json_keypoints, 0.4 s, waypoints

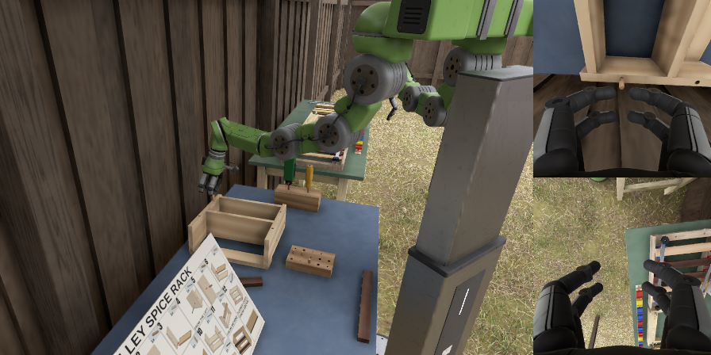R 577 -446 344, 6 -1 -100, 80 59 4, 60, tips 19 -38 146, 18 38 147, -18 38 146, -18 -38 147. L 627 396 140, 9 20 -98, -70 71 7, 15, tips 18 15 131, 18 -16 131, -18 -15 130, -18 15 131. Base. Camera -500 873 790, 75 -49 -43, -54 -84 3
{"right": {"points": [570.6, -444.6, 463.3, 545.1, -470.1, 342.1, 609.4, -422.5, 345.0], "thumb": [18.7, -37.8, 146.2], "index": [18.4, 38.3, 146.7], "middle": [-18.4, 38.2, 146.3], "ring": [-18.4, -38.3, 146.6]}, "left": {"points": [615.9, 372.4, 256.9, 614.9, 408.5, 141.1, 639.6, 383.4, 138.5], "thumb": [18.3, 15.4, 130.9], "index": [18.4, -15.9, 130.9], "middle": [-18.4, -14.8, 130.1], "ring": [-18.4, 15.4, 130.7]}, "base": [0.0, 0.0, 0.000]}

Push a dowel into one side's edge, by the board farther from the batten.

{"right": {"points": [570.3, -444.6, 463.4, 545.0, -470.1, 342.1, 609.2, -422.5, 345.1], "thumb": [18.6, -37.8, 146.3], "index": [18.4, 38.2, 146.8], "middle": [-18.4, 37.9, 146.3], "ring": [-18.4, -38.5, 146.7]}, "left": {"points": [615.2, 371.4, 256.8, 619.9, 403.3, 140.7, 636.0, 387.0, 139.1], "thumb": [18.3, 8.3, 131.0], "index": [18.4, -8.6, 131.0], "middle": [-18.4, -8.3, 130.9], "ring": [-18.4, 8.7, 130.8]}, "base": [-0.1, 0.1, 0.000]}
